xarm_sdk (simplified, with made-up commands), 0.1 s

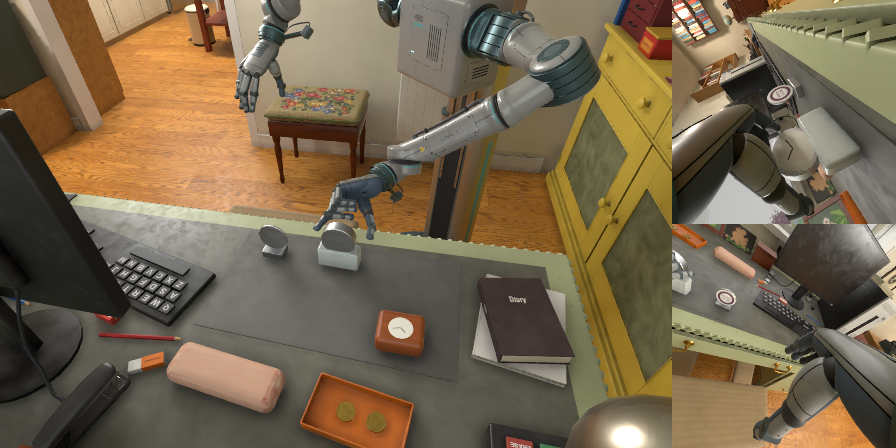R 581 -69 981, 0 0 -100, 93 37 0, 93, tips 15 -10 122, 21 103 119, 4 105 123, -13 105 119, -28 101 98. L 598 324 845, 65 69 -31, -73 69 0, 64, tips 14 9 122, 15 -104 118, 6 -36 86, -8 -30 74, -18 -32 66. Camera 912 853 1410, -37 -65 -66, -86 51 -3
right.set_servo_cartesian([580.9, -69.3, 981.2, -179.8, 0.0, 111.7])
right.set_gripper_position(850)
right.move_thumb(14.8, -9.7, 122.0)
right.move_index(21.3, 103.4, 119.1)
right.move_middle(3.9, 105.1, 122.9)
right.move_ring(-12.6, 105.4, 119.5)
right.move_little(-28.4, 101.5, 98.4)
left.set_servo_cartesian([598.3, 324.0, 845.3, -179.8, 72.1, -133.2])
left.set_gripper_position(587)
left.move_thumb(14.3, 9.4, 122.0)
left.move_index(15.5, -103.7, 118.4)
left.move_middle(6.3, -36.1, 86.0)
left.move_ring(-8.0, -30.4, 73.8)
left.move_little(-17.9, -31.7, 65.7)

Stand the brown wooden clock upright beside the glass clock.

right.set_servo_cartesian([580.3, -69.5, 981.6, -179.9, 0.0, 111.6])
left.set_servo_cartesian([599.5, 337.4, 879.2, -180.7, 63.5, -134.0])
left.set_gripper_position(596)
left.move_thumb(15.4, 10.3, 122.0)
left.move_index(15.4, -103.6, 118.7)
left.move_middle(6.5, -36.0, 85.7)
left.move_ring(-9.0, -31.4, 76.8)
left.move_little(-17.9, -32.7, 67.7)
